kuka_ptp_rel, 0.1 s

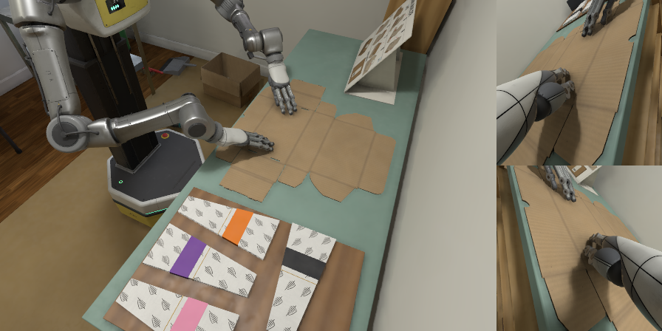R joints 22 34 -35 104 40 -58 0, 617 -162 779, 6 5 -100, 72 69 8, 39, tips 31 107 98, 29 155 104, 3 168 107, -19 157 105. L joints 26 39 -43 103 43 -52 5, 620 159 780, 6 -5 -100, -70 71 -7, 39, tips 31 -106 99, 29 -155 104, 4 -167 108, -19 -156 106. Torso joints 751. Base. Camera 947 -753 1525, -28 58 -76, 90 44 0

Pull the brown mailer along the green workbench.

R: PTP_REL {A1 -1.47, A2 0.36, A3 -0.03, A4 2.12, A5 -1.06, A6 -0.41, A7 0.82}
R: GRIP(40.1)
R: SET_thumb({thumb_x -0.6, thumb_y -1.3, thumb_z 1.5})
R: SET_middle({middle_x 0.7, middle_y -1.3, middle_z 1.4})
L: PTP_REL {A1 -1.53, A2 0.52, A3 0.09, A4 2.16, A5 -1.26, A6 -0.39, A7 0.93}
L: GRIP(41.0)
L: SET_middle({middle_x 0.4, middle_y 0.8, middle_z 0.9})
L: SET_ring({ring_x -0.1, ring_y -1.1, ring_z -1.7})
